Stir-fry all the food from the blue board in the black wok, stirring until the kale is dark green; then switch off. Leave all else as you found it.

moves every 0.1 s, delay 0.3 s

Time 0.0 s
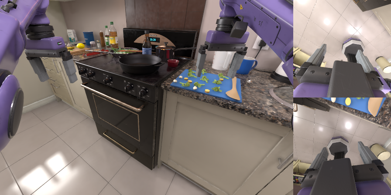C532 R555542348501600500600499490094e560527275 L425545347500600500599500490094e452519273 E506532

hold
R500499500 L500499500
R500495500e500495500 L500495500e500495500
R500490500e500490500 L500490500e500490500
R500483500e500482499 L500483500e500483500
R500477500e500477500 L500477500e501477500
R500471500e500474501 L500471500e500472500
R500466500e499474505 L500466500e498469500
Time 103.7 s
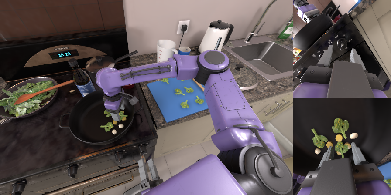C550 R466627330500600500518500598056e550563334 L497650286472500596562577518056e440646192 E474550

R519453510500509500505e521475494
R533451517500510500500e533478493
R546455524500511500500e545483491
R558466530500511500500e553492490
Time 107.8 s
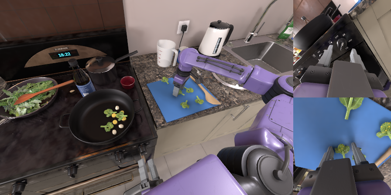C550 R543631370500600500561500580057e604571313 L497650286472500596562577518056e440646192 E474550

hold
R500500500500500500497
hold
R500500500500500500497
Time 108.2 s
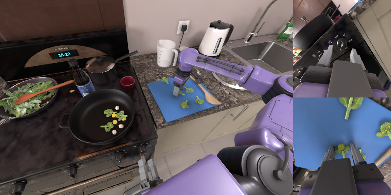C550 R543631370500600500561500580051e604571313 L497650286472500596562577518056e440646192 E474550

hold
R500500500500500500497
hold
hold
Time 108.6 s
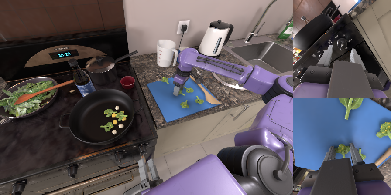C550 R543631370500600500561500580046e604571313 L497650286472500596562577518056e440646192 E474550

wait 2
R495490497
R490480494500501500500
R481466488500502500500
R472458482500503500500
R460455475500503500500e487487511
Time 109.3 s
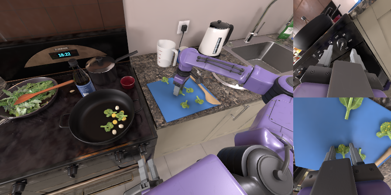C550 R542629370500600500561500579044e604570313 L497650286472500596562577518056e440646191 E474550

R451456470500503500500
R443462465499503500500
R438468461499504499500
R434476459499504500500
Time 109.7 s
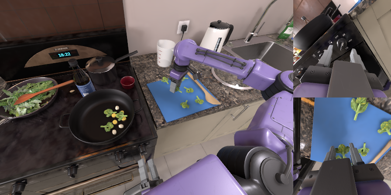C550 R532617364500600501563500578044e601567315 L497650286472500596562577518056e440646192 E474550

R432482457500504500500e460477522
R432489457500504500500e455479522
R431494457e451480521
R431499457499503500500e446481520
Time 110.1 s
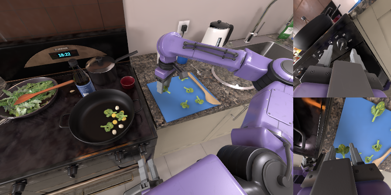C550 R513608352500600500566500575044e591559321 L497650286472500596562577518056e440646192 E474550

R430504457499504501500e442482517
R430507457500504501500e438486515
R430511457500504501500e435487511
R431514457500503501500e432492508
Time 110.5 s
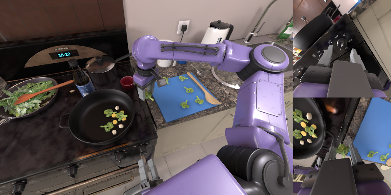C550 R493607340501600500569499573044e576554328 L497650286472500596562577518056e440646192 E474550

R431518457500504501500e430495504
R432521458500504501500e429500501
R433524459500504501500e429504497
R439527463500503501500e435508494
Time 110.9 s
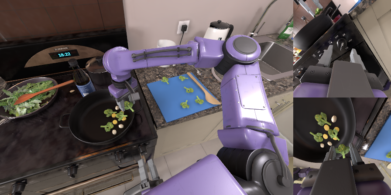C550 R473611327501600500572499570044e556550331 L497650286472500596562577518056e440646192 E474550

R447529467500503501500e442511492
R459528475500503501500
R470525482500503501511
R482517490
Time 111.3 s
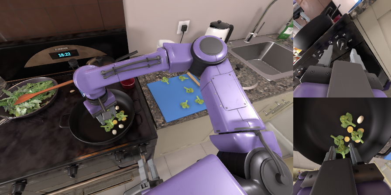C550 R454618315501600500574499567044e536551329 L497650286472500596562577518056e440646192 E474550

hold
R496504499500500501500
R499502500
hold
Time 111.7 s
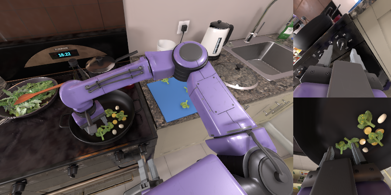C550 R447624311501600500576499565055e527553327 L497650286472500596562577518056e440646192 E474550

hold
hold
hold
hold
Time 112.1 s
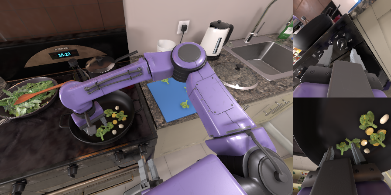C550 R446625311500600500576500565055e527554328 L497650286472500596562577518056e440646192 E474550

R501500500
hold
hold
hold
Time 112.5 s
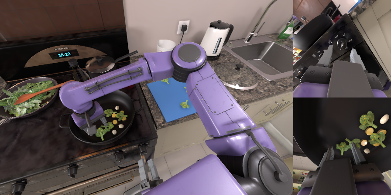C550 R446625311500600500576500565055e527554328 L497650286472500596562577518056e440646192 E474550

R504491504
R509482510500501500500
R519473520500502500500e525489504
R529470531500503500506e535489506
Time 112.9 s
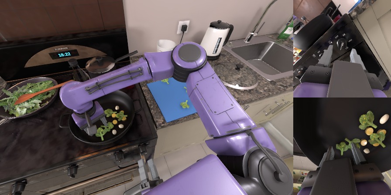C550 R447624311500600500576500565055e527554328 L497650286472500596562577518056e440646192 E474550

R539471541500504500500e545492508
R546474549500504500500e552495508
R550479553500504500500e555497506
R553484555500504500500e555501504
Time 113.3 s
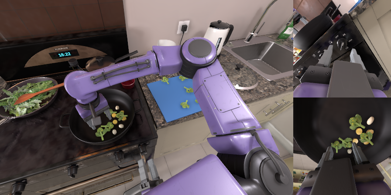C550 R453616318500600500577500563061e536550329 L497650286472500596562577518056e440646192 E474550

R554488557e553504502
R555491558500504499500e550507500
R555494558500504499500e546510499
R556497558500504499500e543511497
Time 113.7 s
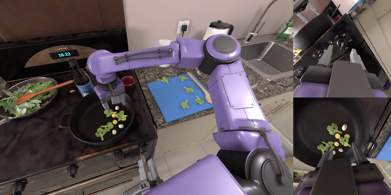C550 R468611334499600500580500560061e553550331 L497650286472500596562577518056e440646192 E474550

R555499558500504499500e539512496
R555501558500504500500e535513496
R555503558e531514496
R555506558500503500500e527514496
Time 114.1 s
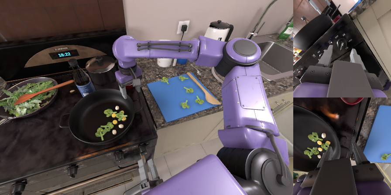C550 R485609352500600500582500557061e566553330 L497650286472500596562577518056e440646192 E474550

R555509558500504499500e522514496
R555512557501504499500e518514497
R554516557501504499500e514516498
R553519556501504500500
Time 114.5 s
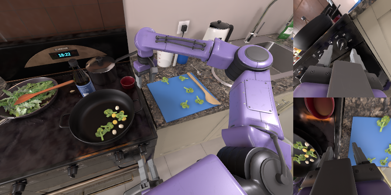C550 R501611369499600499584501554061e575558329 L497650286472500596562577518056e440646192 E474550

R549523551501504500500
R543525545501504500500
R534524535
R525522526
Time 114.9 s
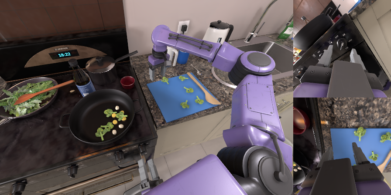C550 R517616386500600500586501551061e579562329 L497650286472500596562577518056e440646192 E474550

R515515516501502500500
hold
R502503503500501500500
R500501501
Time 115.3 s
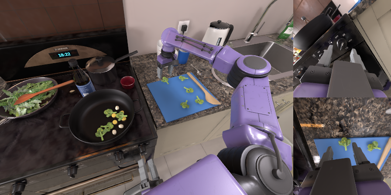C550 R526622395500600500587500549061e578565329 L497650286472500596562577518056e440646192 E474550

hold
hold
R500509500
R500518500500501500500
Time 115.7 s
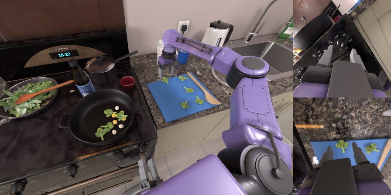C550 R526623396500600500588500548061e578565330 L497650286472500596562577518056e440646192 E474550

R500524500
R500523500e500510501
R499516500e500509501
hold
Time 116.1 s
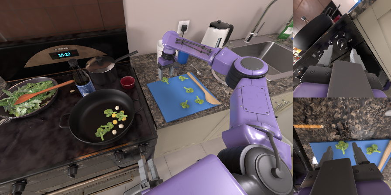C550 R526627396500600500588500547061e578567330 L497650286472500596562577518056e440646192 E474550

hold
R500501500500500500497
hold
R500500500500500500496
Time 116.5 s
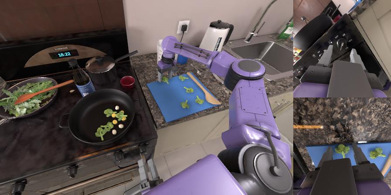C550 R526631396500600500588500547061e578569330 L497650286472500596562577518056e440646192 E474550

hold
hold
R500500500500500500497
hold
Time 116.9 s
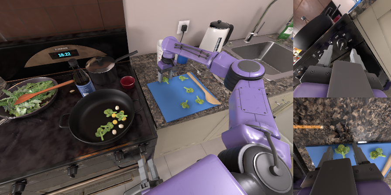C550 R526631396500600500588500547057e578569330 L497650286472500596562577518056e440646192 E474550

R500500500500500500497
hold
R500500499500500500497
hold
